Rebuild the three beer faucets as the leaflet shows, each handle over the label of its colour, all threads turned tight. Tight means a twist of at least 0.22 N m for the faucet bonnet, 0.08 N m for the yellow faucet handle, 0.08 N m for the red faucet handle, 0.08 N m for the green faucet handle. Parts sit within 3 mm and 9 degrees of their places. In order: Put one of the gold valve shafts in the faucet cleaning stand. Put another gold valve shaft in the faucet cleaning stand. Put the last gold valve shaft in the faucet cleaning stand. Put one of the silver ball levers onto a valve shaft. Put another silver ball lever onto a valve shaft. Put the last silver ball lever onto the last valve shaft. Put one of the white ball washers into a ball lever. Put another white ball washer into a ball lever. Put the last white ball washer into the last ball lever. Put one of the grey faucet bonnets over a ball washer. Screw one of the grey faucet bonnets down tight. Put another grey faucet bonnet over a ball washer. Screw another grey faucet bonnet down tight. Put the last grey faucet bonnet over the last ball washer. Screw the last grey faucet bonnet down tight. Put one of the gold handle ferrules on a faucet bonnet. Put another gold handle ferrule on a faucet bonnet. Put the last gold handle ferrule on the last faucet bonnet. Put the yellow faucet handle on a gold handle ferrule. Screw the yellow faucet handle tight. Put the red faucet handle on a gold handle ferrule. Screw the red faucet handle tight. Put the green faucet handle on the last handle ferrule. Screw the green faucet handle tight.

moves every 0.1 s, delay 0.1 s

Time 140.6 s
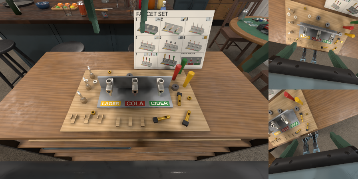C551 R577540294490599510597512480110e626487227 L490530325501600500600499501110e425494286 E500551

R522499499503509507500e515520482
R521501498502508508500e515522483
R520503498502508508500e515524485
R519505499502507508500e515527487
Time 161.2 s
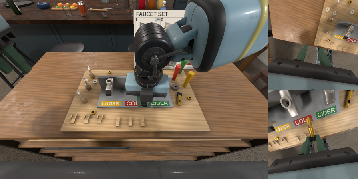C551 R506582300499600500600501494021e583510294 L420547305500600501600500501040e366515254 E500551

R486519503500495501500
R495520501e493508504
R500514500
hold
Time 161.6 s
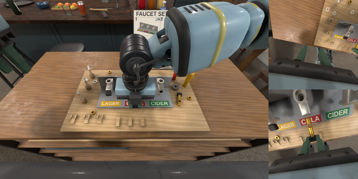C551 R500589301499600499600501501021e575513297 L420547305500600501600500501040e366515254 E500551

R500501500
hold
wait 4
R500499502
R500499504
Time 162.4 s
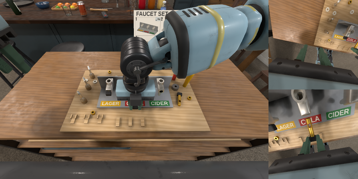C551 R500590301499600499600501500021e575514298 L420547305500600501600500501040e366515254 E500551

R500499505
R500499505
R500500506
R500500506
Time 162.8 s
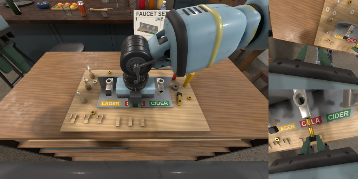C551 R500590303499600499600501500021e575514298 L420547305500600501600500501040e366515254 E500551

R500500506
R500500505
R500500505
R500500506
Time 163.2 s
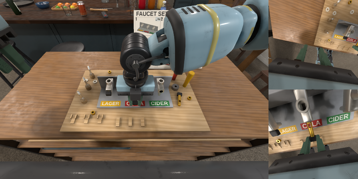C551 R500590305499600499600501501021e575515298 L420547305500600501600500501040e366515254 E500551

R500500506
R500500505
R500500505
R500500506
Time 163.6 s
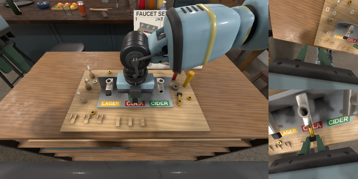C551 R500590308499600499600501501021e574515298 L420547305500600501600500501040e366515254 E500551

R500500506
R501500505
R501500505
R500500506
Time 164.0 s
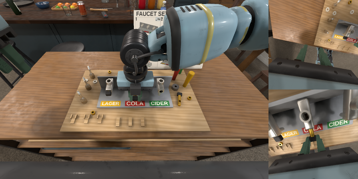C551 R500590310499600499600501501021e574516298 L420547305500600501600500501040e366515254 E500551

R500500506
R501500506
R501500506
R500500506
